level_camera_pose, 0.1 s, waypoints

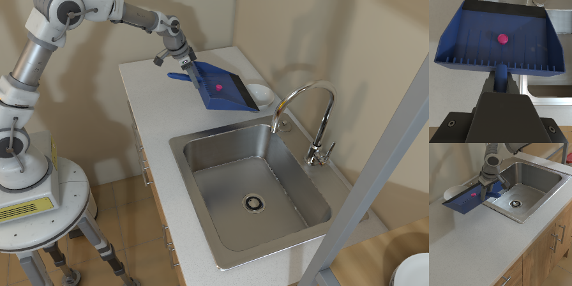R -42 690 993, 35 93 11, 28 1 -96, 22. Camera 1768, 3 71 70, 100 -4 0
R489672498535593511528501404022

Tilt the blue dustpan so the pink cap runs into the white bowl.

R494663499521598507529500404000
